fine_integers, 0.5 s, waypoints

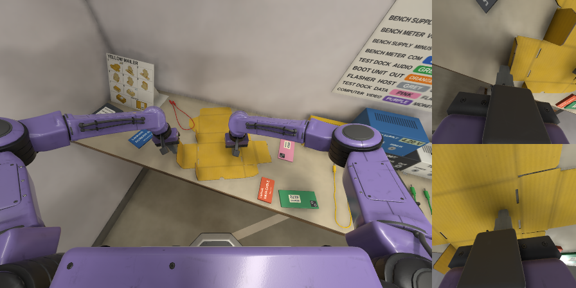R 529 -87 15, 0 0 -100, 7 -100 0, 0. L 511 183 61, 1 -15 -99, 6 -99 15, 0. Base. Head 0 56. Camera 119 0 687, 56 0 -83, 0 -100 0
52878,-8732,1487,31379,1036,37,0,51081,18313,6136,29927,972,126,0,0,0,0,-9,9778

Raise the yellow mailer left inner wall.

52828,-8713,826,31406,1046,-30,27,51399,13914,8226,29640,950,110,0,0,0,0,-26,9770
